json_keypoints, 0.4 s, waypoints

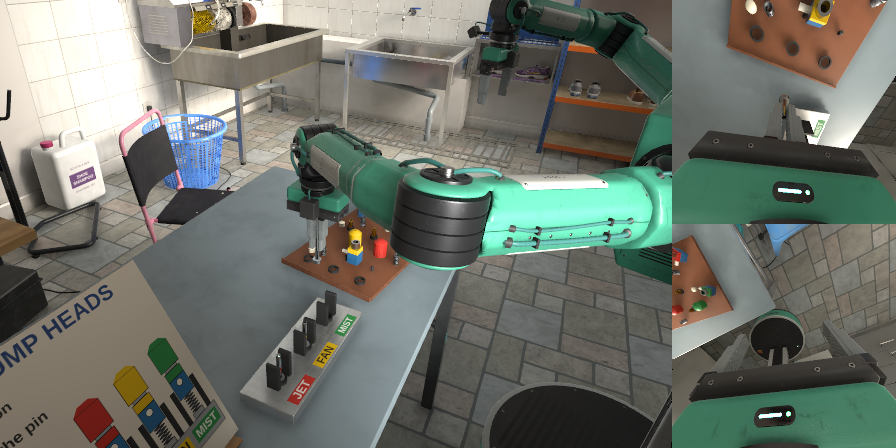R 549 -170 317, 0 0 -100, 0 -100 0, 110. L 587 449 125, 1 -1 -100, -96 -28 0, 7. Camera 30 1045 642, 56 -66 -50, -75 -66 3
{"right": {"points": [549.0, -170.4, 436.9, 548.7, -105.5, 316.9, 548.6, -235.5, 317.0]}, "left": {"points": [585.8, 450.5, 244.7, 573.7, 445.5, 124.7, 599.7, 453.1, 124.8]}}

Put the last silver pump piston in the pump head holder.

{"right": {"points": [548.6, -170.4, 437.1, 548.5, -105.4, 317.0, 548.4, -235.4, 317.1]}, "left": {"points": [498.2, 515.9, 267.6, 485.6, 511.7, 147.6, 511.2, 519.1, 147.6]}}
